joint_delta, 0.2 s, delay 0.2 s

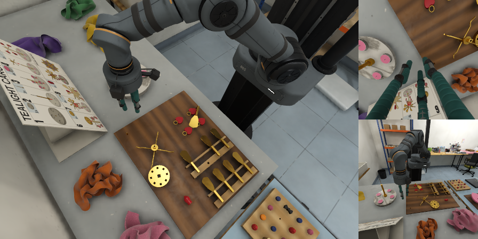R joints -31 68 47 72 -19 71 -66, 563 -185 101, 1 0 -100, -17 99 0, 36. Torso joints 712. Base. Camera 705 164 700, -35 -30 -89, -75 66 8

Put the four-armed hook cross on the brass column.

R394492460549509488417500
